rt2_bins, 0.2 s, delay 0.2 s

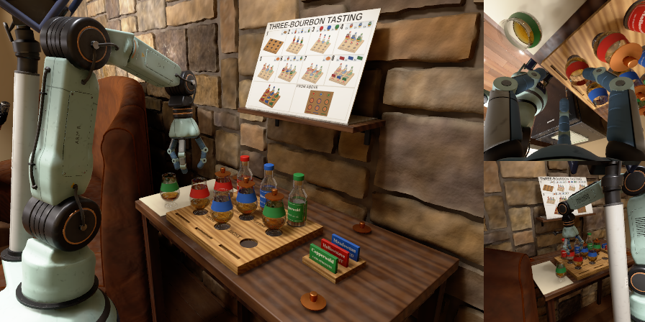R 338 107 170, -4 -12 -99, 33 -94 10, 65, tips 0 -41 147, 35 20 147, -35 20 146. Base. Camera -148 -772 486, 60 75 -29, 78 -63 -1

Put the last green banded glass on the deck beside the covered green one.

0 123 156 121 139 125 126 138 128 128 128 128 128 128 128 128 128 128 128 128
